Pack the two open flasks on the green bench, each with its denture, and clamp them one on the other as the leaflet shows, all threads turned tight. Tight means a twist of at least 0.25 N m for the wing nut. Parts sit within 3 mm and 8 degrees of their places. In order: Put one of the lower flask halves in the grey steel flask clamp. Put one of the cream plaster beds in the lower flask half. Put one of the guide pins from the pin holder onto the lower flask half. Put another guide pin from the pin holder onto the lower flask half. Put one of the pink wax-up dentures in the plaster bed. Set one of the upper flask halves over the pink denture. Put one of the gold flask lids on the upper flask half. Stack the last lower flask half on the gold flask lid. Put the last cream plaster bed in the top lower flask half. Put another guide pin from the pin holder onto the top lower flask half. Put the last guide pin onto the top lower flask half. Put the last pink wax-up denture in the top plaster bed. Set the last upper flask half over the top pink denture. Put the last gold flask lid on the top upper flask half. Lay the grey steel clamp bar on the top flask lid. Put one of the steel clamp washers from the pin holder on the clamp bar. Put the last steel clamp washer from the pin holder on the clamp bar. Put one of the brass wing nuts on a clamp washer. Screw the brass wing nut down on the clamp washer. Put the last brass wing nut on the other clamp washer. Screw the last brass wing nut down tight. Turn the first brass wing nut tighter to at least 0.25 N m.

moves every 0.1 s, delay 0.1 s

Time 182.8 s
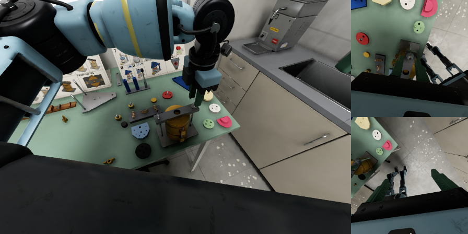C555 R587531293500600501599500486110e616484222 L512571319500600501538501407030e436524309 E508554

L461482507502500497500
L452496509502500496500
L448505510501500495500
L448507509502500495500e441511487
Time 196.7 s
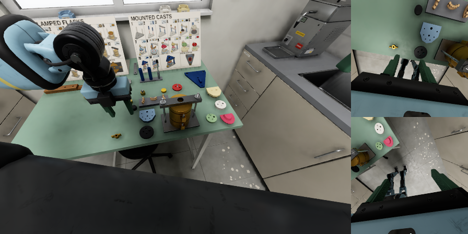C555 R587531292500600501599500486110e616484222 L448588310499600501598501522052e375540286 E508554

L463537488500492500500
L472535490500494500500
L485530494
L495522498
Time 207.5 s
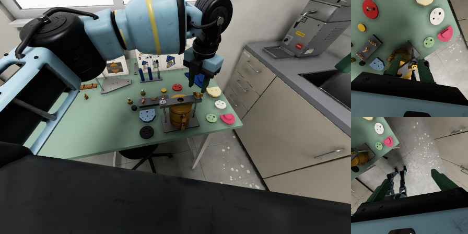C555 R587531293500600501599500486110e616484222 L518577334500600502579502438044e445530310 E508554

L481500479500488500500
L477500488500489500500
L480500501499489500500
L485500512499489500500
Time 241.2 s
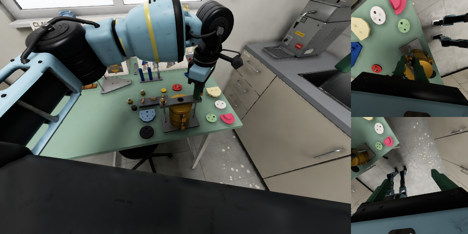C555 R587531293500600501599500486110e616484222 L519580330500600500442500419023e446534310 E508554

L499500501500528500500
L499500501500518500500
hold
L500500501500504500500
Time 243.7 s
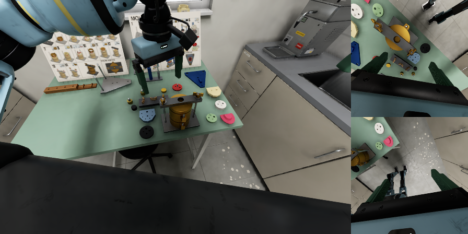C555 R587531292500600501599500486110e616484222 L487562323501600500422501438110e414523306 E508554

L500500500
hold
hold
hold
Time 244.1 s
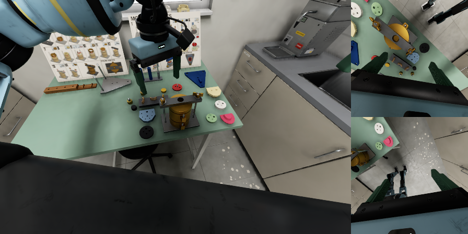C555 R587531292500600501599500486110e616484222 L487562323500600500422500438110e414523306 E508554

hold
hold
hold
hold
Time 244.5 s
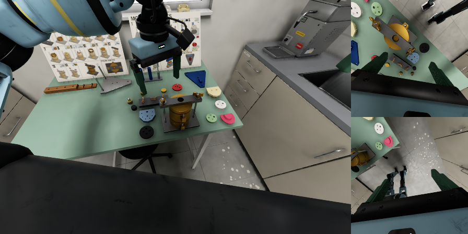C555 R587531292500600501599500486110e616484222 L487562323500600500422500438110e414523306 E508554

hold
hold
hold
hold
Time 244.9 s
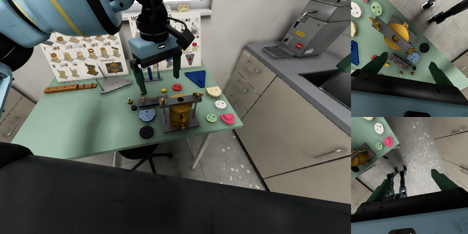C555 R587531292500600501599500486110e616484222 L487562323500600500422500438110e414523306 E508554

done
